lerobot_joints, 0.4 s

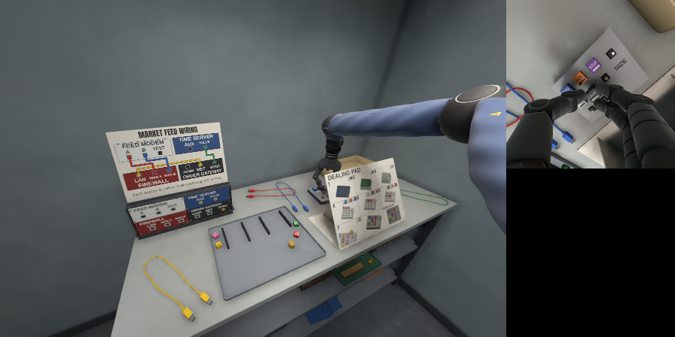R joints 112 23 -131 65 -69 31 -116, 979 -293 68, 0 0 -100, -39 -92 0, 14, tips 0 -20 176, 15 17 178, -15 17 177. Torso joints 551. Base. Camera 148 6 595, 88 11 -46, 12 -99 0
{"j1.pos": 111.9, "j2.pos": 23.1, "j3.pos": -130.9, "j4.pos": 65.4, "j5.pos": -68.7, "j6.pos": 30.9, "j7.pos": -116.3, "grip.pos": 9, "thumb_x.pos": 0.0, "thumb_y.pos": -19.8, "thumb_z.pos": 176.1, "index_x.pos": 15.2, "index_y.pos": 17.2, "index_z.pos": 177.8, "middle_x.pos": -15.2, "middle_y.pos": 16.7, "middle_z.pos": 177.4, "t1.pos": 550.6, "forward.pos": 0.0, "left.pos": 0.0, "turn_left.pos": 0.0}

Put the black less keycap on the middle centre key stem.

{"j1.pos": 111.1, "j2.pos": 23.4, "j3.pos": -130.8, "j4.pos": 65.3, "j5.pos": -67.9, "j6.pos": 30.8, "j7.pos": -116.7, "grip.pos": 0, "thumb_x.pos": 0.0, "thumb_y.pos": -16.5, "thumb_z.pos": 175.0, "index_x.pos": 15.2, "index_y.pos": 13.7, "index_z.pos": 176.8, "middle_x.pos": -15.2, "middle_y.pos": 14.1, "middle_z.pos": 176.5, "t1.pos": 550.6, "forward.pos": 0.0, "left.pos": 0.1, "turn_left.pos": 0.0}
